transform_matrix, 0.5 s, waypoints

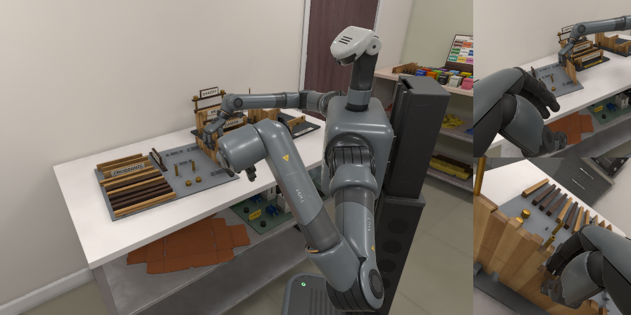R 605 -254 90, -1 8 -100, 68 73 6, 5, tips 17 36 123, 24 57 125, 6 57 124, -13 57 122. L 325 293 319, -18 -42 -89, -72 67 -17, 29, tips 17 -24 123, 26 -70 125, 6 -70 124, -15 -70 121. Base. Camera 165 945 728, 24 -84 -48, -97 -25 -3
right matrix: -0.731 0.683 -0.008 0.605 0.680 0.729 0.084 -0.254 0.063 0.056 -0.996 0.090; gripper: 0.005; thumb: 0.017 0.036 0.123; index: 0.024 0.057 0.125; middle: 0.006 0.057 0.124; ring: -0.013 0.057 0.122
left matrix: -0.668 -0.722 -0.181 0.325 -0.613 0.671 -0.416 0.293 0.422 -0.167 -0.891 0.319; gripper: 0.029; thumb: 0.017 -0.024 0.123; index: 0.026 -0.070 0.125; middle: 0.006 -0.070 0.124; ring: -0.015 -0.070 0.121
base: 0.000 0.000 0.000

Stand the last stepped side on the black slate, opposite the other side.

right matrix: -0.709 0.705 -0.007 0.604 0.702 0.707 0.085 -0.257 0.065 0.056 -0.996 0.155; gripper: 0.000; thumb: 0.023 0.072 0.104; index: 0.022 0.036 0.114; middle: 0.006 0.046 0.119; ring: -0.012 0.049 0.119
left matrix: -0.668 -0.722 -0.180 0.324 -0.613 0.671 -0.416 0.293 0.422 -0.167 -0.891 0.319; index: 0.025 -0.069 0.125; ring: -0.014 -0.071 0.121
